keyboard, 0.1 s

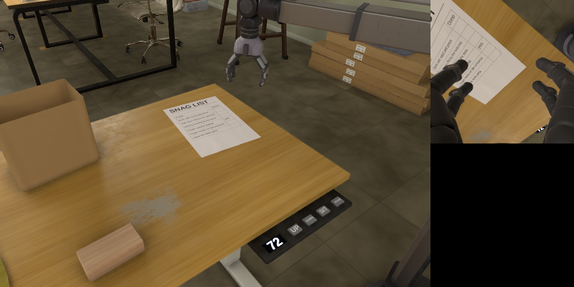R 113 506 1032, 1 100 0, 95 0 -31, 91, tips 18 -54 147, 18 53 147, -18 53 147, -18 -53 147. Camera 1515, 1 61 79, 100 -1 0

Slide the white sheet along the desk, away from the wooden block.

> a24 s5 q1
